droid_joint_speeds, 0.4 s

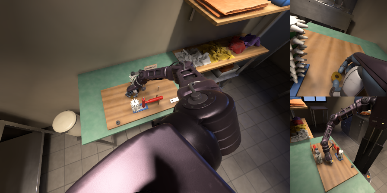R joints 44 47 -83 66 126 -38 -59, 442 -196 31, -26 22 -94, 66 75 0, 10, tips 14 23 91, 15 54 91, 5 37 55, -8 34 50, -18 33 45. Torso joints 809. Base. Head -39 62. Camera 101 -44 712, 37 -30 -88, -64 -77 0

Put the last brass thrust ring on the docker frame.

[0.44, 0.32, -0.25, 0.64, -0.15, -0.25, 0.23, 0.91, 0.000, 0.000, 0.000, -0.002, 0.004, 0.002, 0.000, 0.000, 0.004, -0.002, 0.002, 0.000, 0.000, 0.000, 0.000, -0.002, 0.000, 0.000, 0.000, 0.00, 0.00]
